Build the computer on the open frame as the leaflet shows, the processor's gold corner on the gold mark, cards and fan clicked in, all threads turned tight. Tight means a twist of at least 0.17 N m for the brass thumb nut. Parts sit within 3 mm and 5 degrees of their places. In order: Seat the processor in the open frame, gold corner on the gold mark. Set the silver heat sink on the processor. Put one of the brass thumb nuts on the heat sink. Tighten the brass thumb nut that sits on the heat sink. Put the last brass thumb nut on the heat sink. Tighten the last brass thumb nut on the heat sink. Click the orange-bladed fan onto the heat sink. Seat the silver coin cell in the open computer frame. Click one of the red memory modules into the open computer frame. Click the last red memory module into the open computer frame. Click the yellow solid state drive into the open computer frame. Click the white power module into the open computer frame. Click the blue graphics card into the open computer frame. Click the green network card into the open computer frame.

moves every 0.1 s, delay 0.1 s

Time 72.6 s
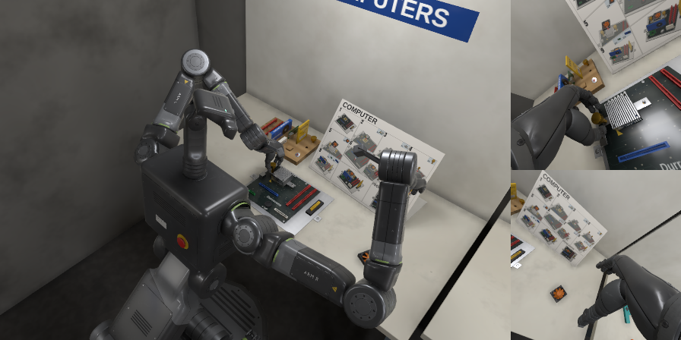C544 R591694428500600500569500573096t515488623i521606624m504606625r487607622l472604602e564705362 L519761531500600500445500416034t515478624i524429625m506429625r490460566l478461559e450669552

L498500500500445501500i500501500
L498501500500444501500t500494500i500507500m500506500
L499500500500446500500t500489500i500511500m500511500
L499500499500461500500i500505500
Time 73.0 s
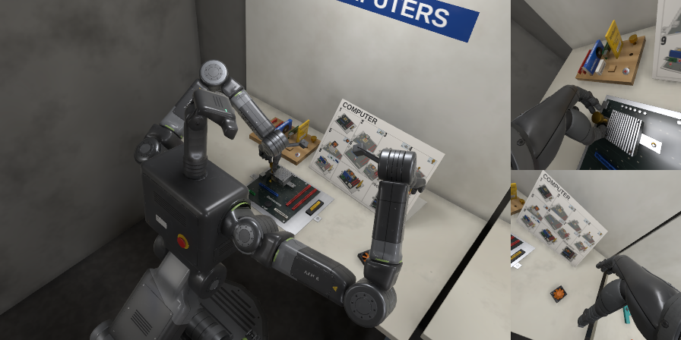C544 R591694428500600500569500573096t515488623i521606624m504606625r487607622l472604602e564705362 L519761531500600500520500402027t515475624i524433626m506432625r490460566l478461559e465677547

L498499499500483500500t500497500i499502500m500499500
L498499499i499503499m500503499
L498499499500502500500t501495498i499507498m500506498r500500498l501500499
L499499500500517500500t501489496i499509497m500509497r500500497l501500497
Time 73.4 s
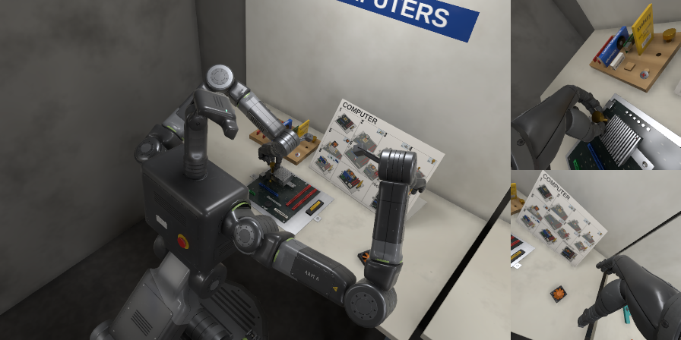C544 R591694428500600500569500573096t515488623i521606624m504606625r487607622l472604602e564705362 L519761531500600500544500410020t515470624i524436626m506435626r490460566l478461559e470679545

L499499500499537500500t501488496i498509497r500500497
L499499500499551500500t500489497r500500497l501500497e474489514
L499499499500556500500r500500497
L499499499500556500500i499508498r500500497l500500498
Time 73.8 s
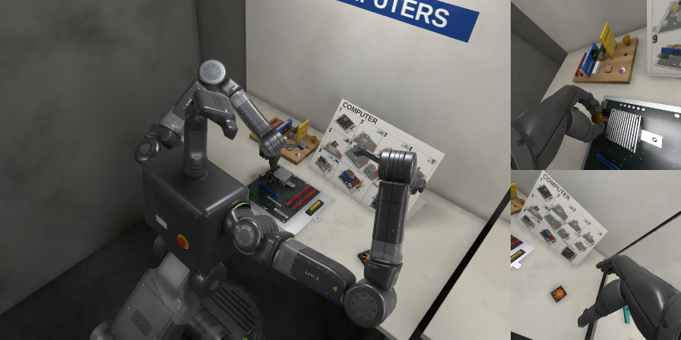C544 R591694428500600500569500573096t515488623i521606624m504606625r487607622l472604602e564705362 L518761531499600500492500400018t516470624i524438625m507436625r490460562l479461556e464677549

L499499499499555500500m499506498r500500497l500500498e456500525
L499499500499554500500
L499499500500555500500t501488497i499507498r500499497l500499498e453506521
L499499500500553499500
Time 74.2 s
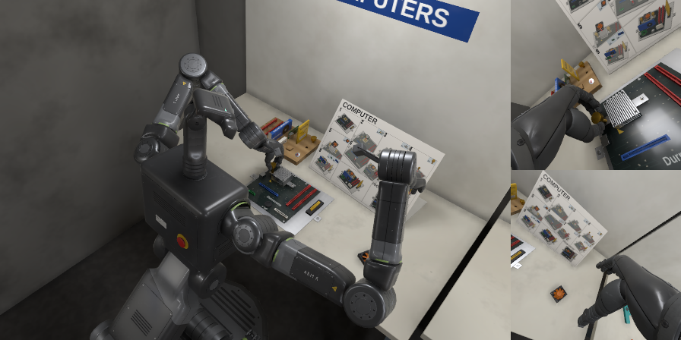C544 R591694428500600500569500573096t515488623i521606624m504606625r487607622l472604602e564705362 L518761531499600500424499435017t515470624i524439625m506437625r491460559l479460553e447677558

L499499500499548499500e466502509
L499499500499543500500i499505499r499499499l500499499e479494501
L499499500500536500500t501488497
L500499500500530499500t501487496i499506498r499499499l500499499
